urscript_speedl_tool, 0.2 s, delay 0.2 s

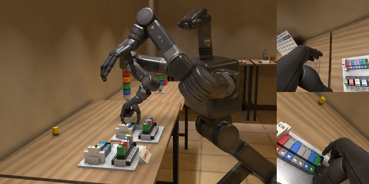R -51 452 1470, 0 100 -1, -98 0 22, 38, tips 15 11 124, 15 83 126, 6 44 73, -10 41 64, -22 39 56. L -70 165 1091, 0 100 0, 97 0 25, 96, tips 15 12 123, 21 -106 124, 4 -106 125, -13 -107 122, -28 -104 102. Base. Camera 502, -1 20 98, 100 3 0

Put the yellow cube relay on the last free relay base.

speedl(in_tool([0.052, 0.139, -0.141, -0.01, 0.06, 0.23]), a=5) # right
rq_move(157) # right
set_thumb([0.000, 0.006, 0.000]) # right
set_index([0.000, 0.000, 0.000]) # right
set_middle([0.000, 0.000, 0.000]) # right
set_ring([0.000, 0.000, 0.005]) # right
set_little([-0.001, 0.000, 0.005]) # right
speedl(in_tool([0.000, 0.000, 0.000, 0.00, 0.00, 0.00]), a=5) # left
rq_move(0) # left
set_thumb([0.000, 0.000, 0.000]) # left
set_index([0.000, 0.000, 0.000]) # left
set_middle([0.000, 0.000, 0.000]) # left
set_ring([0.000, 0.000, 0.000]) # left
set_little([0.000, 0.000, 0.000]) # left
set_base([0.000, 0.000, 0.00])
